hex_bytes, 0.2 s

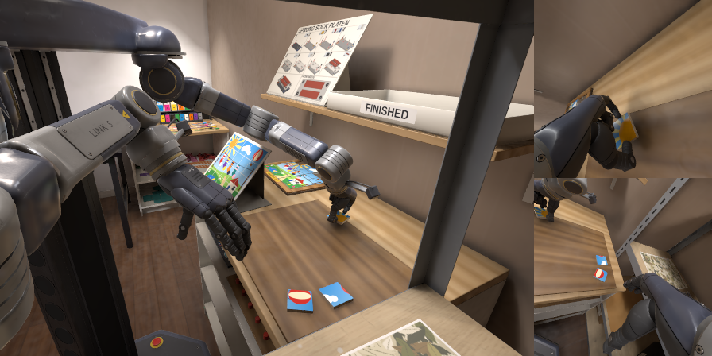R -91 283 401, 0 100 0, 97 0 -26, 96, tips 15 -12 123, 21 106 124, 4 106 125, -13 107 122, -28 104 102. L 219 425 715, -13 98 12, -66 0 -75, 29, tips 16 -17 107, 16 -77 108, 6 -45 65, -10 -41 58, -22 -41 53. Base. Camera 458, 0 39 92, 100 -1 0

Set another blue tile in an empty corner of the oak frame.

8047FF7FF80080080000080080080080080080080080080080080080080080080068C5BB8438127FF888DD1800800800800800800800800800800800800800800800800800800
